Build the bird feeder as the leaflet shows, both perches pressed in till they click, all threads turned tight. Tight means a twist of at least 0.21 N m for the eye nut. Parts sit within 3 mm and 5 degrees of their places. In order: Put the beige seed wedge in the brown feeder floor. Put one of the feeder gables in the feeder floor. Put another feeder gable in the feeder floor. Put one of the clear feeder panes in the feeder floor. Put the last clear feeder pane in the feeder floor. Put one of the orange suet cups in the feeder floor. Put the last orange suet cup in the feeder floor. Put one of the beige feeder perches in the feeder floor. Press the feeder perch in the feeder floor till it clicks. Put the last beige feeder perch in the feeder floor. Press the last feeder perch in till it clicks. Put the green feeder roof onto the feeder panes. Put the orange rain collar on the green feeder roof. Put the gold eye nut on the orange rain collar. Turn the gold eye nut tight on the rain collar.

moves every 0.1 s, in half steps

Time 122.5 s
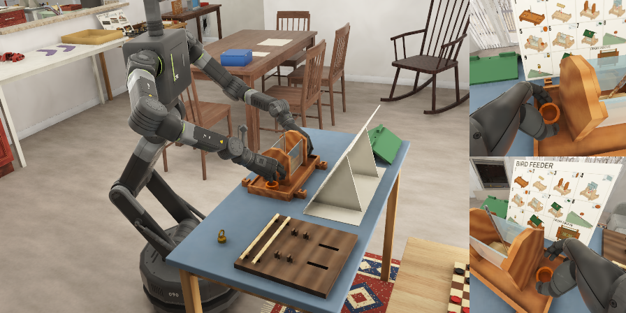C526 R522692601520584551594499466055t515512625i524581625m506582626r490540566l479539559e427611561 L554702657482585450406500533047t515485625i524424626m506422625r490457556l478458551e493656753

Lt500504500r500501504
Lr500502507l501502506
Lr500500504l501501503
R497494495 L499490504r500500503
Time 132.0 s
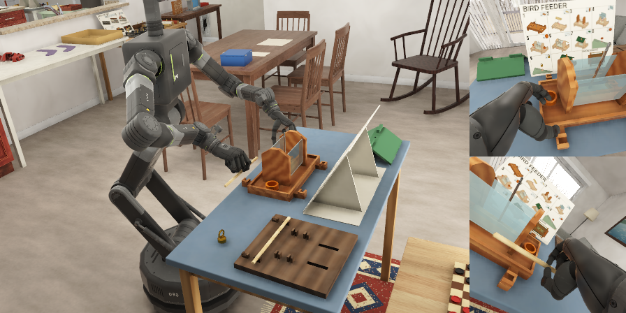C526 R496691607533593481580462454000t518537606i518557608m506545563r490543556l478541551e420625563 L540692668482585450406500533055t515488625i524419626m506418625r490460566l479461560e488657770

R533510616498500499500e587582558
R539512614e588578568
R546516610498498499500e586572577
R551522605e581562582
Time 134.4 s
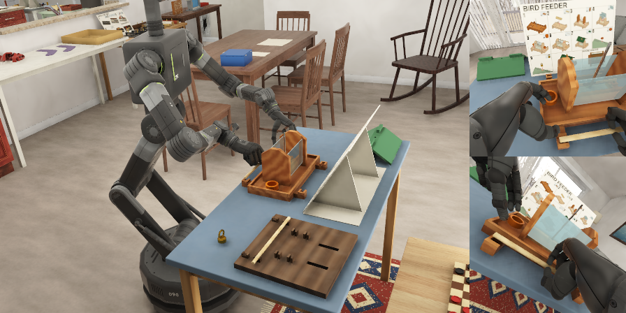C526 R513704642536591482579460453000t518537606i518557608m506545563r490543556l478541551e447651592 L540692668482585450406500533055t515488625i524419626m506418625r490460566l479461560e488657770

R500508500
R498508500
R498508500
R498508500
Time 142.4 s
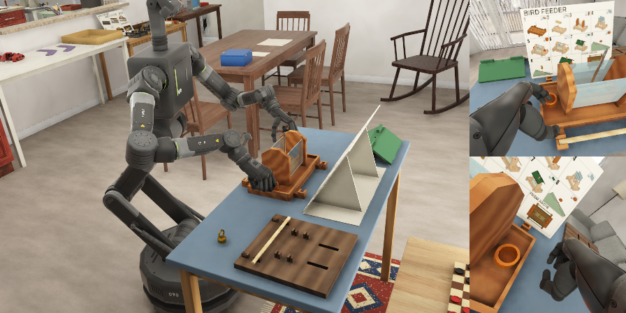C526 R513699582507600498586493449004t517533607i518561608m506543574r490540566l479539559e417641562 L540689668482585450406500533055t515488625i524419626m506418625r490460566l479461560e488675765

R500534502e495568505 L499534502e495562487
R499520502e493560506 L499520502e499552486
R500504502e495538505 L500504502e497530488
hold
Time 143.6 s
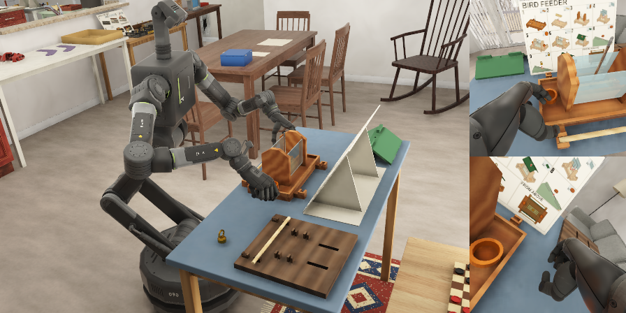C526 R514702570506600498586494449010t517529607i517565608m506543574r490540566l479539559e414647561 L540694668482585450406500533055t515488625i524419626m506418625r490460566l479461560e488685762

R497474392500502502500
R497480388501500504500
R498484385503500503500
R502490387503500503500
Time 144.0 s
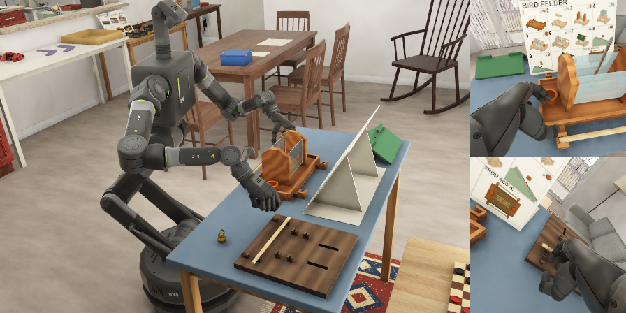C526 R513698548503600499586497449010t517529607i517565608m506543574r490540566l479539559e412641560 L540694668482585450406500533055t515488625i524419626m506418625r490460566l479461560e488685763

R507494388501500504500
R508500393501500504500
R508504404
R506510429499500502500
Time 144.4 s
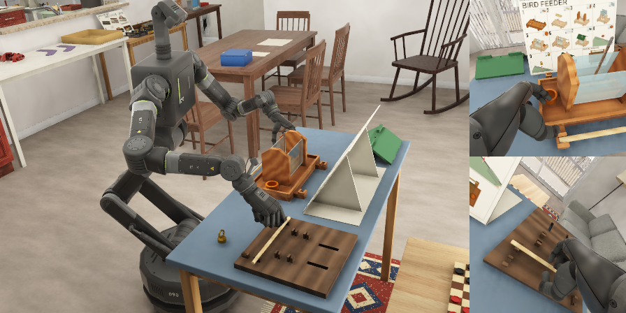C526 R514698527501600501586500448010t517529607i517565608m506543574r490540566l479539559e417643560 L540694668482585450406500533055t515488625i524419626m506418625r490460566l479461560e488685763

R504514456
R500510482
hold
hold
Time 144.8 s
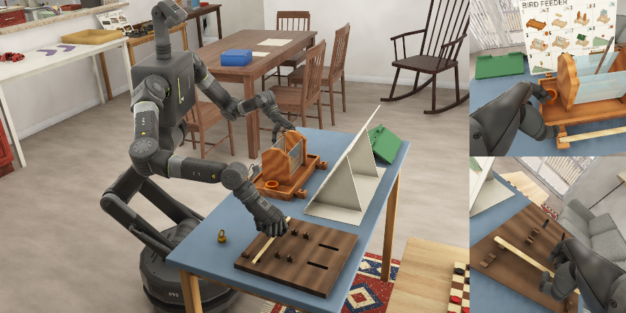C526 R515700520500600501586500449010t517529607i517565608m506543574r490540566l479539559e421645561 L540695668482585450406500533055t515488625i524419626m506418625r490460566l479461560e488685763

hold
hold
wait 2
R501496504
hold
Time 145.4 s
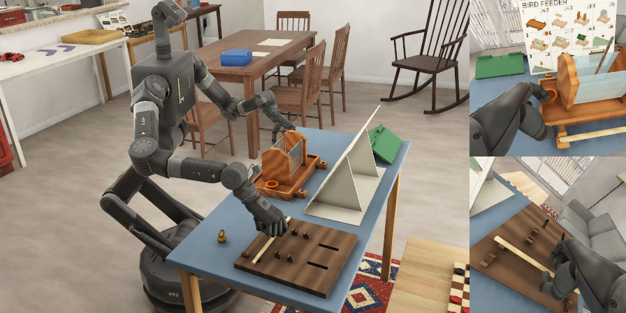C526 R515700521500600500586500449010t517529607i517565608m506543574r490540566l479539559e421645561 L540695668482585450406500533055t515488625i524419626m506418625r490460566l479461560e488685763

hold
hold
R498510500
R498524499500502500500t500503500i500497500
R496530501t500505500i500495500
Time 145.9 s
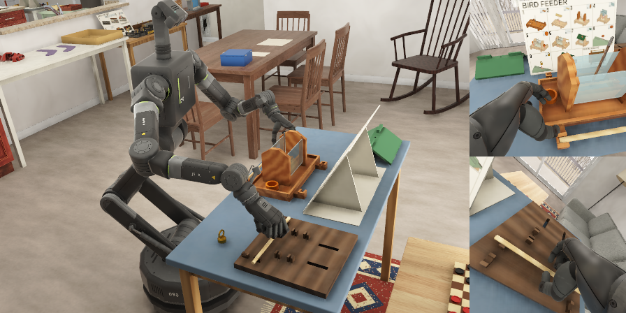C526 R515703520500600501586500448010t517529607i517565608m506543574r490540566l479539559e421646561 L540694668482585450406500533055t515488625i524419626m506418625r490460566l479461560e488685763

R498522500
R499510502i501495500
R499502502i501495500
Rt500501500i501495500
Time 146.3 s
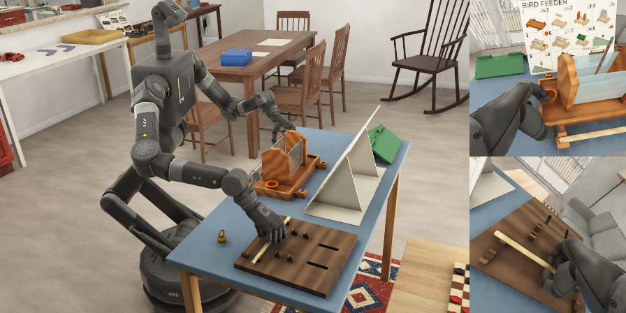C526 R514706520500600501585500448002t517534607i518559608m506543574r490540566l479539559e422647562 L540695668482585450406500533055t515488625i524419626m506418625r490460566l479461560e488685763

Rt500502500i500499500
Rt500503499
Rt500503499
Rt500503499
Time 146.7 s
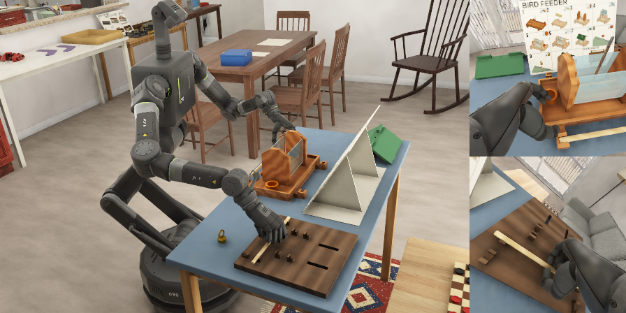C526 R514706520500600501585500448000t517536606i518559609m506543574r490540566l479539559e422647562 L540695668482585450406500533055t515488625i524419626m506418625r490460566l479461560e488685763

Rt500500499i500497498
Rt501502498i501494497m500500498r500501498l500500498
R500488502t501504497i501492496m500500497r500500497l501500497
R500474502i501493497m500500497
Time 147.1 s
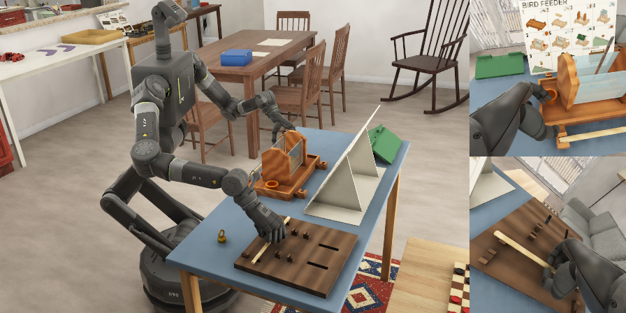C526 R515706520500600501585500448000t518537605i518557608m506543573r490540564l479539558e422647562 L540695668482585450406500533055t515488625i524419626m506418625r490460566l479461560e488685763

R506460517500500502500m500500497r500500497l501501497
R520454543501500504500t500505498m500500497r500500497
R537458571503500505500m500500497r500500497l500500498
R549466589504498507500m500500497r500500497l500500498e538500505
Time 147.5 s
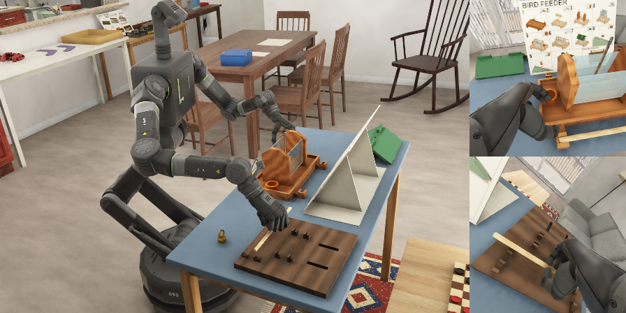C526 R518698527498600502585503448000t518537605i519556608m506543569r490540561l479540555e423646561 L540694668482585450406500533055t515488625i524419626m506418625r490460566l479461560e488685763

R555472596504498509500
R556474600506498509500i501494497m500500497r500501497l500501498
R554478600507500511500
R552478599507500511500m500500497l500501498
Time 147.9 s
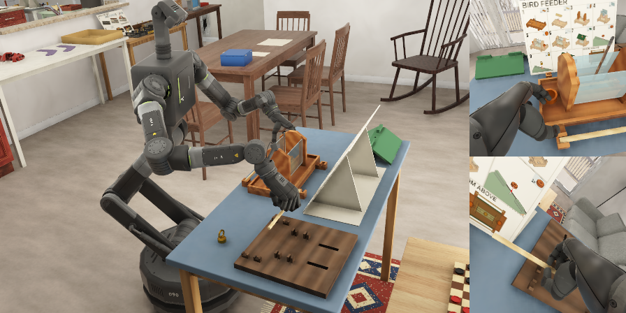C526 R529694546492600505585510449000t517537605i519556608m506543565r490541558l479541552e434647564 L540695668482585450406500533055t515488625i524419626m506418625r490460566l479461560e488685763

R552478601504498509500m500501498r499501499
R552482601504498509500
R551486603506498509500
R551490603506500509500m500501499r500501499
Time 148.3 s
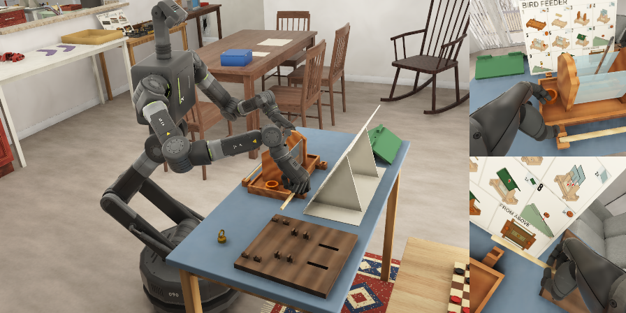C526 R539691566485599509585517450000t517537605i519556608m506544563r490542557l478541551e447650570 L540695668482585450406500533055t515488625i524419626m506418625r490460566l479461560e487685763

R549494606504498509500
R549498606504498509500e572500547
R547504604504498509500
R545508605504500507500
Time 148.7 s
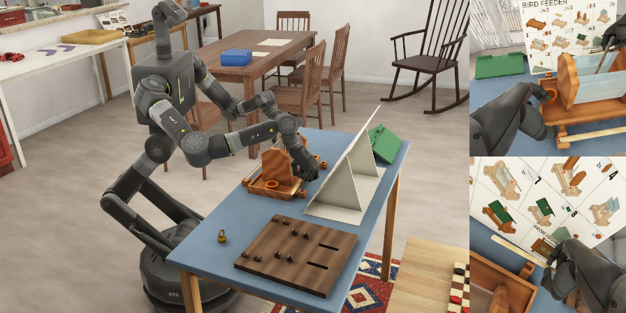C526 R549691586479597512584524452000t517537605i519556608m506545563r490542556l478541551e462650579 L540695668482585450406500533055t515488625i524419626m506418625r490460566l479461560e488685762

R545514605503500505500
R545520605503500505500
R541530597503500505500
R535538588503500503500
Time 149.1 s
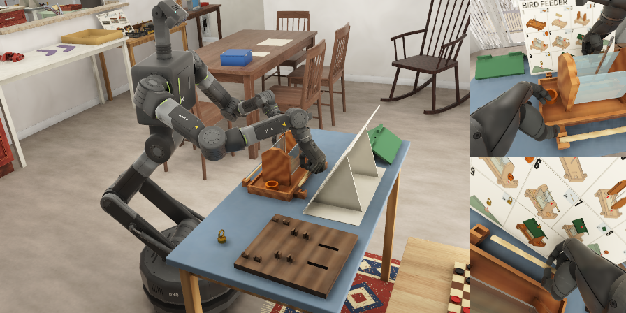C526 R557694604475596514583529452000t517537605i519556608m506545563r490542556l478541551e474652592 L540695668482585450406500533055t515488625i524419626m506418625r490460566l479461560e488685762

R526542566502500501500
R513542538
R505530511500500500500
hold
